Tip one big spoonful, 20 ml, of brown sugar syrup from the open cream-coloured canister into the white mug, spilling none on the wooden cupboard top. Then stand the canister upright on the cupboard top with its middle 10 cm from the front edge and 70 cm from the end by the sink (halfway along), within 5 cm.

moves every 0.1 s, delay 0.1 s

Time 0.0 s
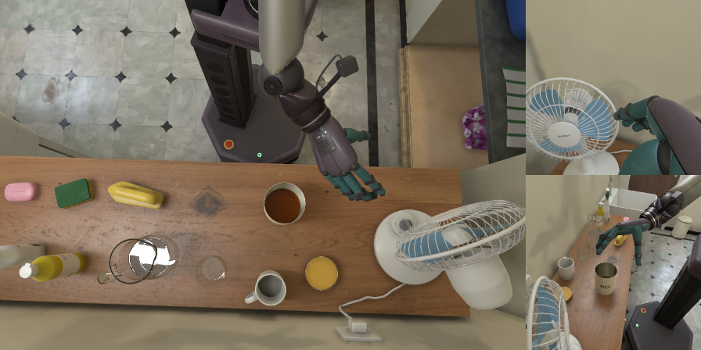C581 R545653276576565491507478403096t515488623i521606624m504606625r487607622l472604602e499559362

hold
Rt500499499i500502499
Rt500492497i500509496m500505498r500503499
Rt498485492i500518490m500512493r500509495l499505497
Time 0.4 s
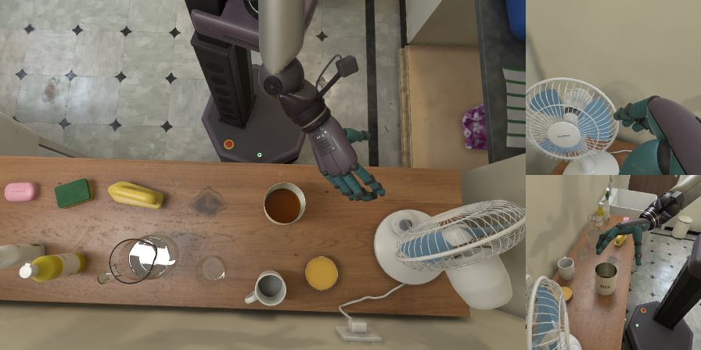C581 R545653276576565491507478403096t515488623i521606624m504606625r487607622l472604602e499559362

Rt500480487i500521485m500520486r500516490l499511492
Rt501483487i500517487m500515488r500517488l498518484
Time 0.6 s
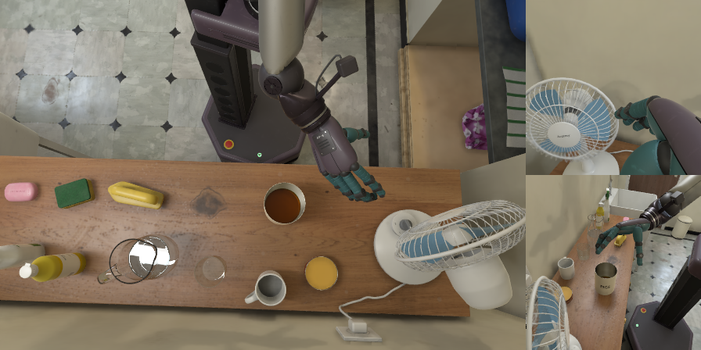C581 R545653276576565491507478403096t515481620i521611622m504611623r487610620l472605602e499559362

Rt499489491i500510490m500510492l499514487
Rt500494494i500505494m500507494r500507494
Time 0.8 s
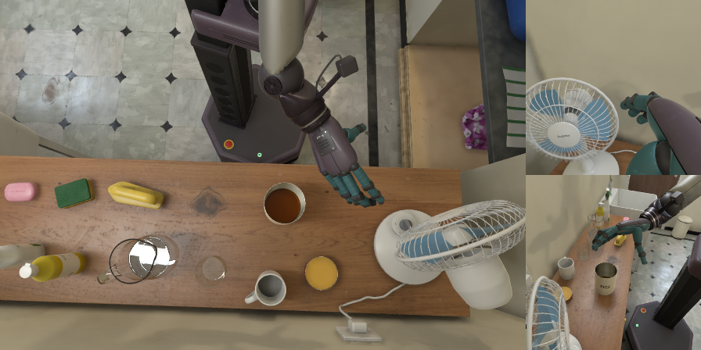C581 R545653276576565491507478403096t515470612i521624613m504624614r487621613l471615595e499559362

Rr500506495l499504495
Ri500501499l499503496
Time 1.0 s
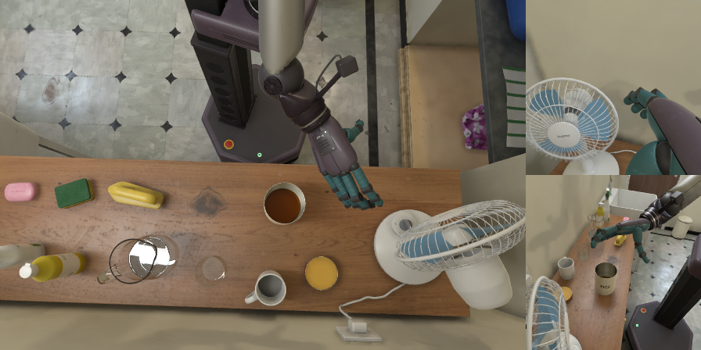C581 R545653276576565491507478403096t514464608i521629608m504627611r487626609l470622587e499559362

R500500501500498501500r500503497
R500501501501496502500
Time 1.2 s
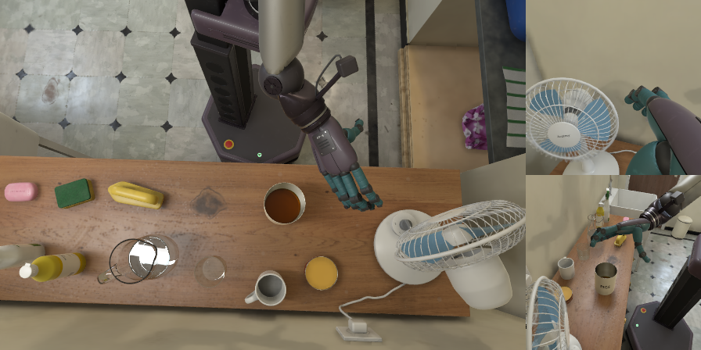C581 R545653276576565491507478403096t515464606i521629607m504630608r487630606l470623586e499559362

R501502502501491503500
R502504503502487505500
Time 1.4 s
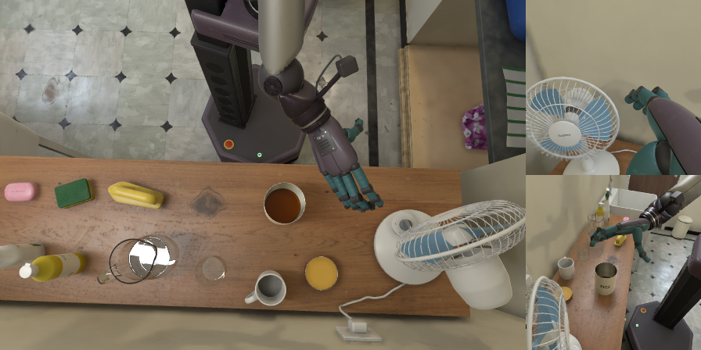C581 R545653276575565493509479403096t515464606i521630607m504631608r487631604l470623586e499559362

R502505505502483506500
R502506506503480508500
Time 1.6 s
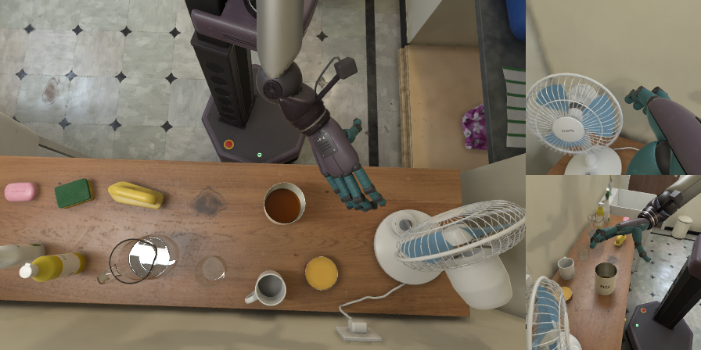C581 R546653277574567498515480403096t515464606i521630607m504631608r487631604l470623586e499560360

R501506508503478508500
R501507509503476509500
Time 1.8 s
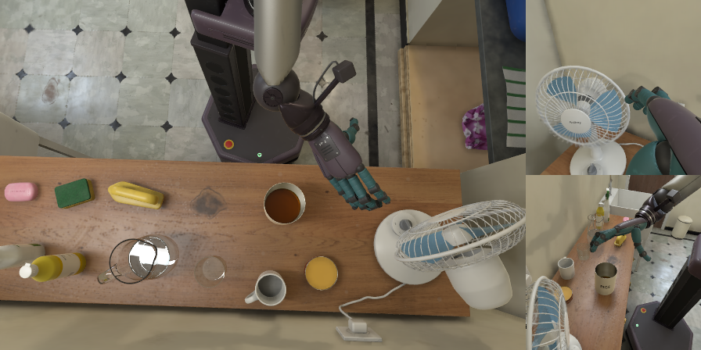C581 R546654278571570506526482405096t515464606i521630607m504631608r487631604l470623586e499560358

R500506509503476509500
R500506510504476509500
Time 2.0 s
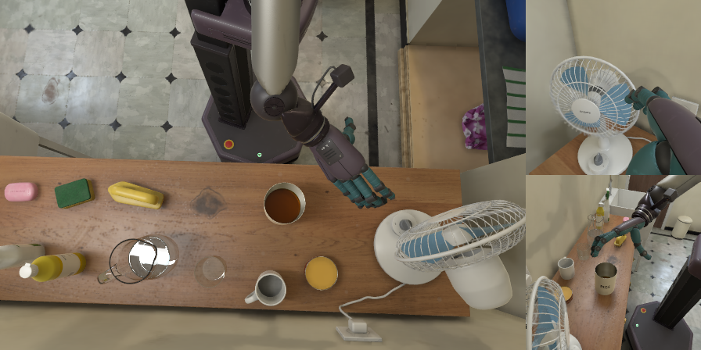C581 R546656280567573516539485409096t515464606i521630607m504631608r487631604l470623586e498561356

R500505510504476509500
R499506511504476509500
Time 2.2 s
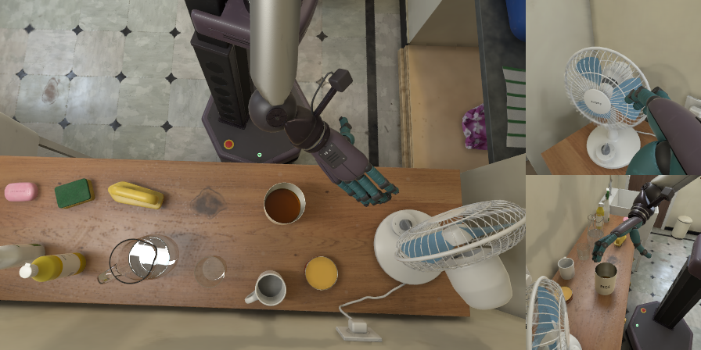C581 R546657281560576526551488415096t515464606i521630607m504631608r487631604l470623586e499562353

R499505511503476508500
R498505512503476508500
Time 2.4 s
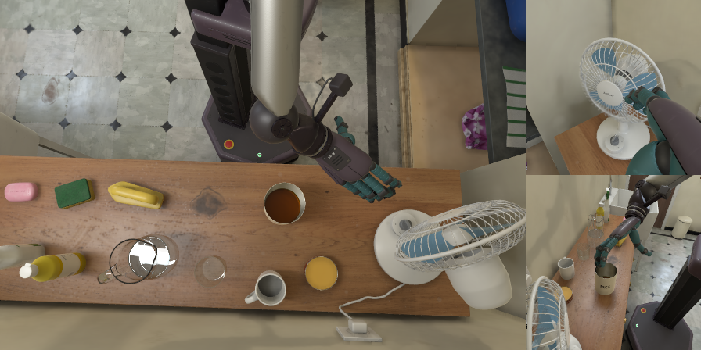C581 R546658283552578535562493422096t515464606i521630607m504631608r487631604l470623586e499563350

R497505512503476508500
R497505513504476508500
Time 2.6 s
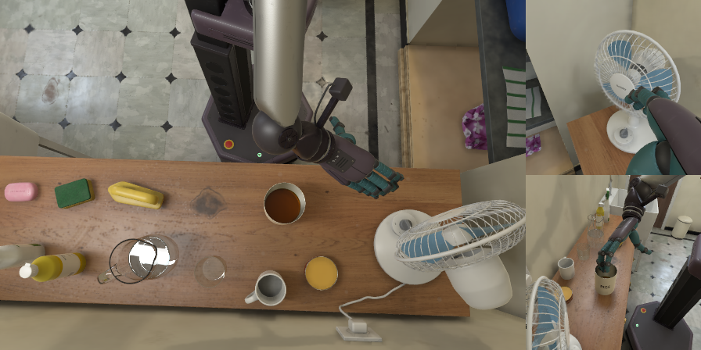C581 R545659285544579542572497431096t515464606i521630607m504631608r487631604l470623586e499564347

R497505513504476508500
R496505514504476508500
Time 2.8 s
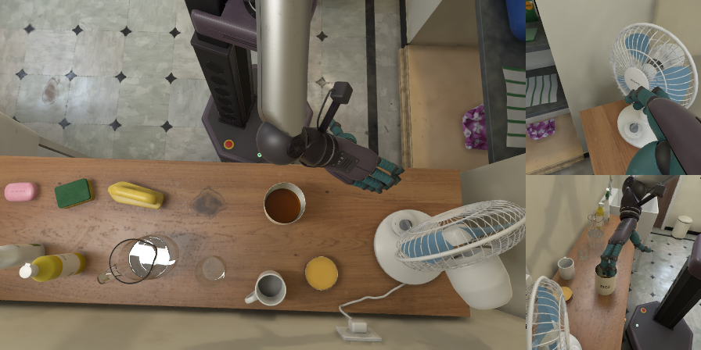C581 R544660288534580549581502441096t515464606i521630607m504631608r487631604l470623586e500565345

R496505514503475508500
R495505514503475508500
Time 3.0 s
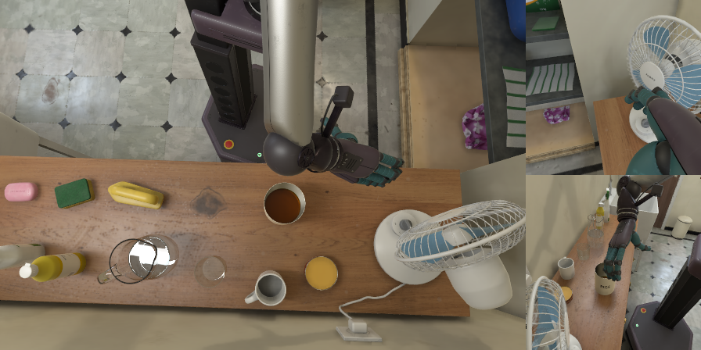C581 R543661290524580555588507452096t515464606i521630607m504631608r487631604l470623586e501566342

R494505513503476508500
R494505513504476508500
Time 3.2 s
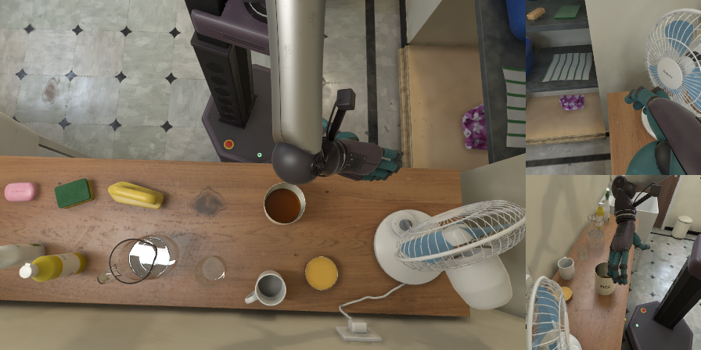C581 R542661292512580558593511465096t515464606i521630607m504631608r487631604l470623586e502567340

R493505513504476508500
R493505514504476508500
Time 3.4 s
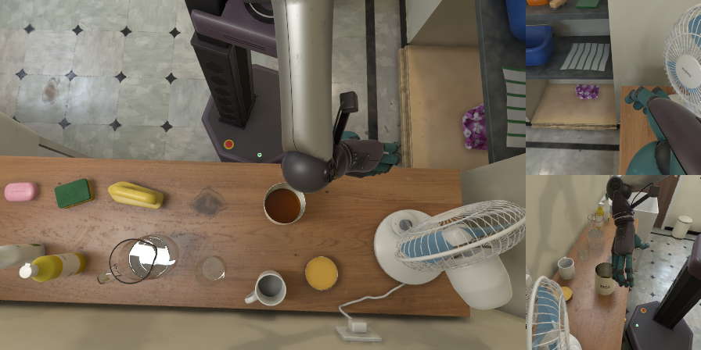C581 R541662294501580561596516477096t515464606i521630607m504631608r487631604l470623586e503568338

R492505514504476508500
R492505514504476508500
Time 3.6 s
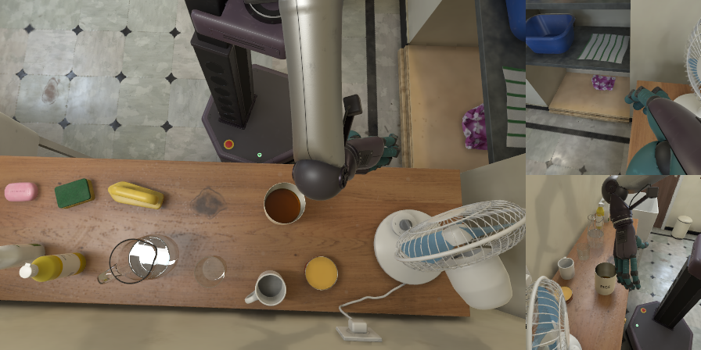C581 R539663296489578562597521491096t515464606i521630607m504631608r487631604l470623586e505570335

R492505513504475508500
R491506513503475508500
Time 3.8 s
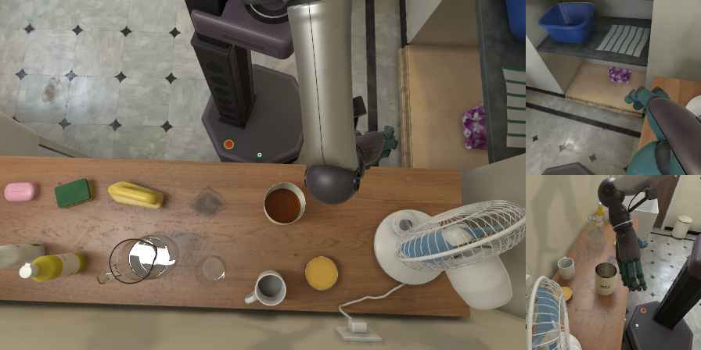C581 R537664299475575561596526507096t515464606i521630607m504631608r487631604l470623586e507571333

R491506512503476507500
R490506512504476507500
